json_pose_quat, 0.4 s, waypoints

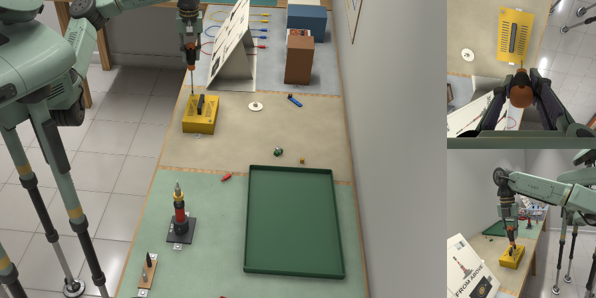R 682 -94 221, 0 0 -100, -70 72 0, 30. Base. Camera -290 -1069 1038, 56 48 -67, 65 -76 0
{"arm": {"position": [0.682, -0.094, 0.221], "rotation": [0.000, -0.376, 0.927, 0.002], "gripper": 0.030}, "base": [0.000, 0.000, 0.000]}

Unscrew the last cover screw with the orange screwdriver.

{"arm": {"position": [0.680, -0.094, 0.219], "rotation": [-0.002, 0.044, 0.999, 0.000], "gripper": 0.000}}
